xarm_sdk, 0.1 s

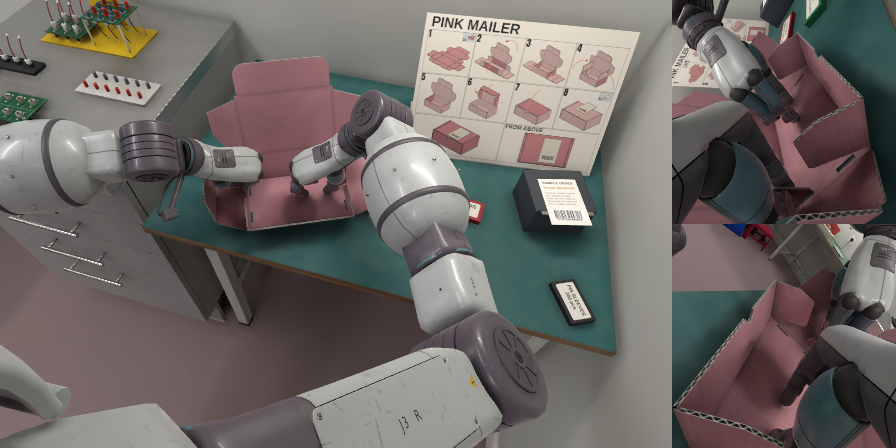R 674 -201 24, 25 10 -96, -33 94 1, 16, tips 21 33 153, 23 83 154, 9 54 93. L 644 -55 51, 44 16 -88, -43 90 -5, 0, tips 20 -47 152, 25 -64 155, 9 -56 79. Base. Camera 103 -372 740, 56 12 -82, 21 -98 0
right.set_servo_cartesian([674.5, -201.4, 23.6, 179.4, 15.8, -160.6])
right.set_gripper_position(111)
right.move_thumb(21.0, 32.8, 152.8)
right.move_index(22.7, 83.4, 154.3)
right.move_middle(8.7, 54.1, 92.5)
left.set_servo_cartesian([643.8, -54.9, 50.5, -176.6, 27.6, -152.6])
left.set_gripper_position(0)
left.move_thumb(19.5, -46.9, 152.3)
left.move_index(25.1, -64.1, 154.9)
left.move_middle(8.6, -55.7, 78.9)
base.move(0.0, 0.0, 0.0)

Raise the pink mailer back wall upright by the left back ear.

right.set_servo_cartesian([674.1, -201.5, 5.7, 179.3, 15.1, -160.7])
right.set_gripper_position(127)
right.move_thumb(25.9, 33.0, 153.9)
right.move_index(21.9, 87.7, 155.2)
right.move_middle(8.7, 53.8, 92.4)
left.set_servo_cartesian([641.1, -59.4, 35.6, -173.2, 27.8, -148.5])
left.move_thumb(24.5, -59.8, 148.3)
left.move_index(27.8, -48.0, 148.9)
left.move_middle(8.7, -55.1, 78.8)
base.move(0.1, -0.1, 0.0)
